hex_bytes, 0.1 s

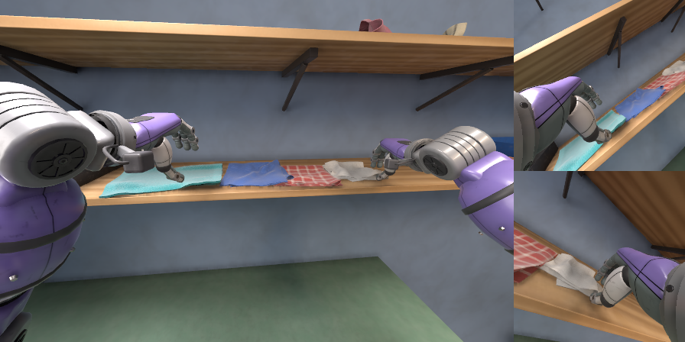R 330 151 534, 6 78 62, 9 -63 77, 26, tips 15 26 125, 21 68 125, 4 68 125, -13 68 122. L -137 88 382, 14 72 68, -16 69 -70, 56, tips 15 -11 124, 21 -82 125, 4 -82 125, -13 -83 121. Base. Head 0 16. Camera 681, 0 28 96, 100 0 0

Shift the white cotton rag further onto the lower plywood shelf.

80280C8097E27F87F8B8C800800800800800800800800800800800800800800800800800800697800800800800800800800800800800800800800800800800800
